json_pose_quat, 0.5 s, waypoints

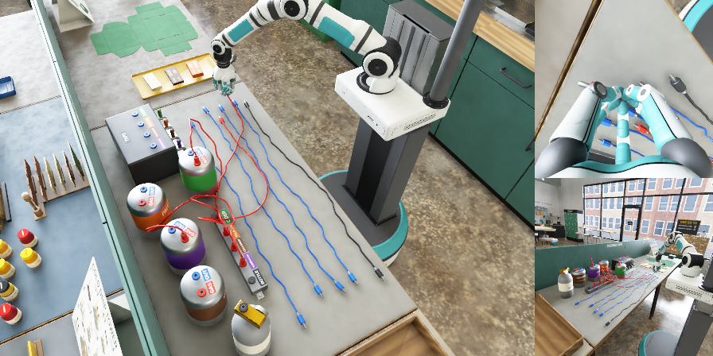R 461 -514 52, 0 -1 -100, 28 96 -1, 7, tips 0 -11 145, 5 -2 143, 8 8 145, -8 9 145, -12 -2 144. Base. Camera 1008 910 1285, -30 -56 -78, -88 47 0
{"arm": {"position": [0.461, -0.514, 0.052], "rotation": [0.003, 0.142, 0.990, -0.004], "gripper": 0.007, "thumb": [0.000, -0.011, 0.145], "index": [0.005, -0.002, 0.143], "middle": [0.008, 0.008, 0.145], "ring": [-0.008, 0.009, 0.145], "little": [-0.012, -0.002, 0.144]}, "base": [0.000, 0.000, 0.000]}

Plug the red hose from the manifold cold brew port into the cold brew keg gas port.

{"arm": {"position": [0.497, -0.435, 0.153], "rotation": [0.068, 0.232, 0.969, -0.040], "gripper": 0.000, "thumb": [0.000, -0.003, 0.141], "index": [-0.002, 0.001, 0.139], "middle": [-0.001, -0.001, 0.138], "ring": [0.000, 0.000, 0.138], "little": [-0.004, -0.001, 0.139]}}
